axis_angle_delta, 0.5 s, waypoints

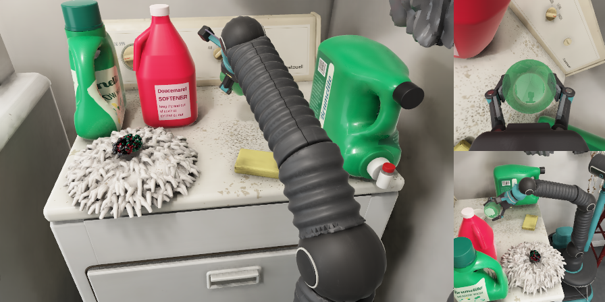R 117 -533 132, -8 -79 -61, -66 -42 63, 72. Camera 238 233 446, -10 -81 -57, -99 13 0

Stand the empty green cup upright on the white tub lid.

position: -8.2 -7.8 -2.4; rotation: 0.03 -0.81 -0.59 40.1; gripper: 6.2
